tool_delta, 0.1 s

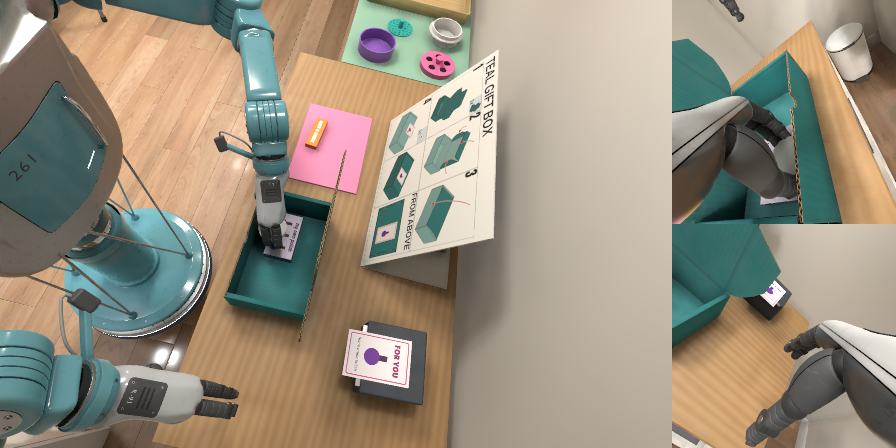R -141 543 -10, 0 100 0, 98 0 -21, 96, tips 15 -12 123, 21 106 124, 4 106 125. L -61 652 291, 0 100 0, -17 0 98, 50, tips 15 -14 124, 22 -79 125, 4 -80 125. Base. Camera 691, 10 90 42, 99 -12 0

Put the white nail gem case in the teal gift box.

L500500500500500500485t501482497i499511498m500506499 B500500500
